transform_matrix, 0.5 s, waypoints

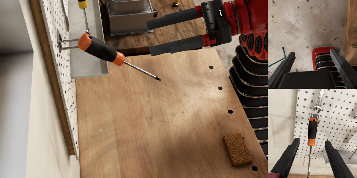R 443 -693 1467, -12 -95 -28, -99 9 12, 58. L 655 169 1148, 0 0 -100, 0 -100 0, 80. Camera 956 -811 1895, -67 10 -74, 15 99 0
right matrix: 0.091 -0.988 -0.124 0.443 -0.295 0.092 -0.951 -0.693 0.951 0.123 -0.283 1.467; gripper: 0.058
left matrix: 1.000 0.000 -0.003 0.655 0.000 -1.000 0.001 0.169 -0.003 -0.001 -1.000 1.148; gripper: 0.080

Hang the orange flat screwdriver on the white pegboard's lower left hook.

right matrix: 0.094 -0.988 -0.125 0.443 -0.296 0.093 -0.951 -0.685 0.951 0.126 -0.283 1.470
left matrix: 1.000 0.000 -0.003 0.654 0.000 -1.000 0.001 0.168 -0.003 -0.001 -1.000 1.148
